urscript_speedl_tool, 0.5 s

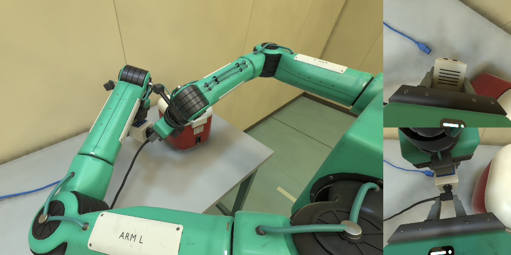R -108 413 462, -53 79 30, 49 0 87, 31. L -204 437 526, -23 96 13, 51 1 86, 56. Camera 555, 2 63 77, 100 -2 0

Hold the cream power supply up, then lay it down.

speedl(in_tool([0.018, -0.001, 0.017, -0.01, 0.05, 0.00]), a=5) # right
rq_move(255) # right
speedl(in_tool([0.001, -0.001, -0.001, 0.00, -0.01, 0.00]), a=5) # left
rq_move(149) # left
